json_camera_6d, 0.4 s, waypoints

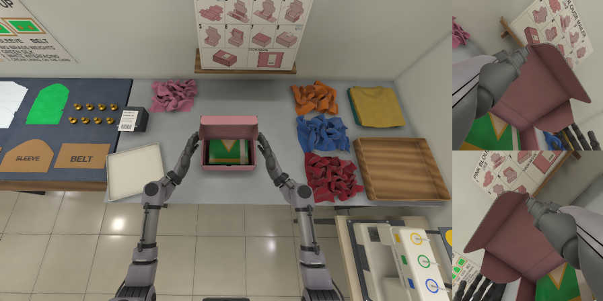R 92 22 713, -97 -22 9, 23 -91 35, 30, tips 55 104 74, 30 144 96, 5 155 100, -20 145 95, -44 122 85. L -77 18 713, 98 -19 7, 20 91 -35, 29, tips 55 -104 74, 30 -141 97, 5 -154 102, -20 -143 98, -44 -122 85. Base. Head 0 69. Camera 1654, 0 -36 -93
{"right": {"position": [0.092, 0.022, 0.713], "rotation": [-0.004, -0.358, -0.934, 0.234, -0.908, 0.347], "gripper": 0.030, "thumb": [0.055, 0.104, 0.074], "index": [0.030, 0.144, 0.096], "middle": [0.005, 0.155, 0.100], "ring": [-0.020, 0.145, 0.095], "little": [-0.044, 0.122, 0.085]}, "left": {"position": [-0.077, 0.018, 0.713], "rotation": [0.002, -0.361, -0.933, 0.201, 0.914, -0.353], "gripper": 0.029, "thumb": [0.055, -0.104, 0.074], "index": [0.030, -0.141, 0.097], "middle": [0.005, -0.154, 0.102], "ring": [-0.020, -0.143, 0.098], "little": [-0.044, -0.122, 0.085]}, "base": [0.000, 0.000, 0.000], "head": [0.000, 1.200]}

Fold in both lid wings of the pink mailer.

{"right": {"position": [0.087, 0.025, 0.708], "rotation": [-0.004, -0.358, -0.934, 0.180, -0.919, 0.351], "gripper": 0.029, "thumb": [0.056, 0.104, 0.074], "index": [0.030, 0.143, 0.097], "middle": [0.005, 0.153, 0.103], "ring": [-0.020, 0.145, 0.097], "little": [-0.045, 0.121, 0.086]}, "left": {"position": [-0.071, 0.021, 0.707], "rotation": [0.002, -0.362, -0.932, 0.146, 0.922, -0.358], "gripper": 0.027, "thumb": [0.055, -0.104, 0.074], "index": [0.030, -0.142, 0.098], "middle": [0.005, -0.154, 0.101], "ring": [-0.020, -0.145, 0.098], "little": [-0.044, -0.122, 0.086]}, "base": [0.000, 0.000, 0.000], "head": [-0.002, 1.200]}
